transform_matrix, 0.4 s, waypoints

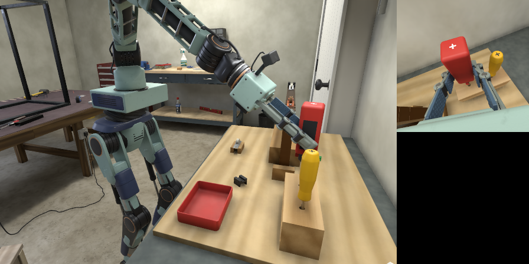R 779 -209 206, 79 2 -61, 3 -100 1, 41. Camera 835 -728 398, -50 79 -35, 85 53 -3
matrix: 0.609 0.035 0.792 0.779 0.030 -0.999 0.021 -0.209 0.793 0.011 -0.610 0.206; gripper: 0.041

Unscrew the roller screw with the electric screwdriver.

matrix: 0.598 -0.092 0.796 0.771 -0.040 -0.996 -0.085 -0.191 0.800 0.019 -0.599 0.282; gripper: 0.032
